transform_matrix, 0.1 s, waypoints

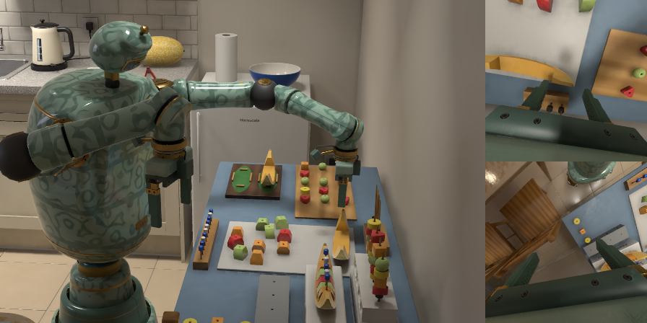R 454 -344 1129, 0 0 -100, 0 100 0, 110. L 634 309 919, -1 -1 -100, -26 97 -1, 66. Base. Camera 1086 -1415 1721, -38 85 -37, 91 41 1
right matrix: -1.000 -0.001 0.002 0.454 -0.001 1.000 -0.002 -0.344 -0.002 -0.002 -1.000 1.129; gripper: 0.110
left matrix: -0.965 -0.261 -0.007 0.634 -0.261 0.965 -0.011 0.309 0.010 -0.009 -1.000 0.919; gripper: 0.066
base: 0.000 0.000 0.000

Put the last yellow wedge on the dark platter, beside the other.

right matrix: -1.000 -0.001 0.000 0.454 -0.001 1.000 -0.001 -0.344 0.000 -0.001 -1.000 1.130
left matrix: -0.966 -0.259 0.005 0.643 -0.259 0.966 -0.009 0.307 -0.003 -0.010 -1.000 0.909
base: 0.000 0.000 -0.001
